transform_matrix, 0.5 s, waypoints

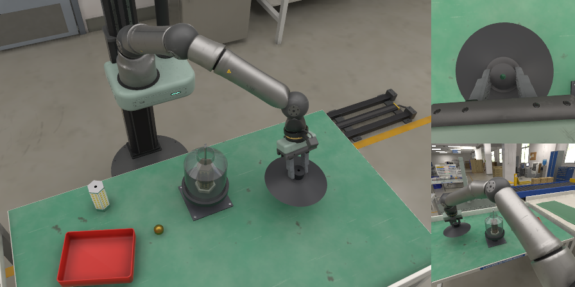R 709 310 138, 37 2 -93, 4 -100 0, 38. Camera 1243 -228 1087, -59 28 -76, 41 91 2
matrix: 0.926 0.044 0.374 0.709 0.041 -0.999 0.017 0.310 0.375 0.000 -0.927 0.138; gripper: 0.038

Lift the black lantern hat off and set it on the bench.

matrix: 0.918 0.128 0.375 0.728 0.117 -0.992 0.051 0.357 0.379 -0.003 -0.926 0.056; gripper: 0.028
